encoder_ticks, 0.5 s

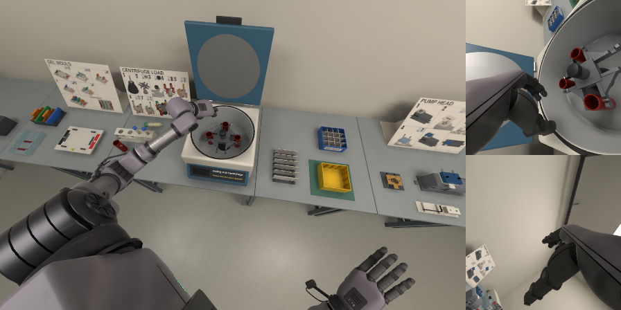R joints -34 17 140 92 20 -115, 414 -302 393, 87 -43 -24, 41 38 83, 96, tips 15 -12 123, 26 105 124, 5 106 125, -16 106 122, -40 102 103. L joints -1 41 103 29 -54 -25, 510 508 260, 22 43 -87, -89 46 0, 52, tips 15 -13 124, 24 -80 125, 5 -80 125, -11 -40 66, -27 -37 60. Torso joints 618. Base. Camera 205 41 930, 32 29 -90, 68 -73 0
1657,2243,3645,3090,2275,744,96,15,-12,123,26,105,124,5,106,125,-16,106,122,-40,102,103,2031,2520,3222,2383,1431,1762,52,15,-13,124,24,-80,125,5,-80,125,-11,-40,66,-27,-37,60,618,0,0,2048

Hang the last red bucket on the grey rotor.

1656,2243,3646,3089,2275,745,96,15,-12,123,26,105,124,5,106,125,-16,106,122,-40,102,103,2031,2519,3222,2382,1431,1762,53,15,-14,124,23,-80,125,5,-80,125,-12,-41,66,-27,-37,59,618,-5,64,2236
